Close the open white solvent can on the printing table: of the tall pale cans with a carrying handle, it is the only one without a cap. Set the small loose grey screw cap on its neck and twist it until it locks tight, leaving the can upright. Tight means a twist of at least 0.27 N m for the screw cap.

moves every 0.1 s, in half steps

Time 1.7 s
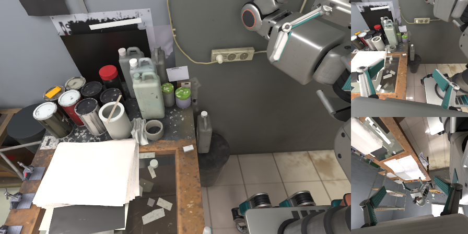C552 R559573327459568439591525466144e562587423 L522605262495557582598520492144e544629153

R500500500500500500460
R499504498500498493460
R495510496501494480460
R491518494503490462460
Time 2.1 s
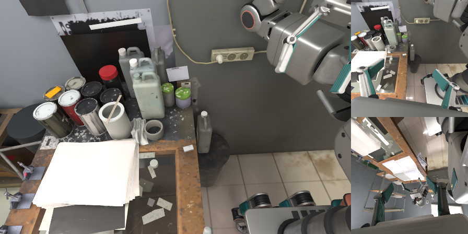C552 R559574326463570439592520468104e561587422 L522605262495557582598520492144e544629153

R486528490503484444461
R484532487504482432500
R481536484502480426500
R479540483500482422500
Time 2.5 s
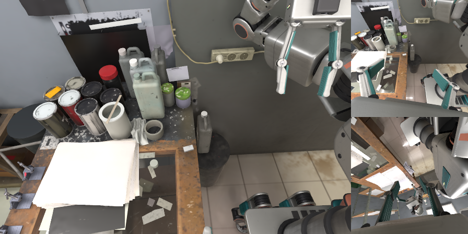C552 R556579324497579438596486477065e555592418 L522605262495557582598520492144e544629153

R479542483495482423500
R477544482493486422500e468582468
R477546482488488423500e474594467
R475546478485490423500e483600468
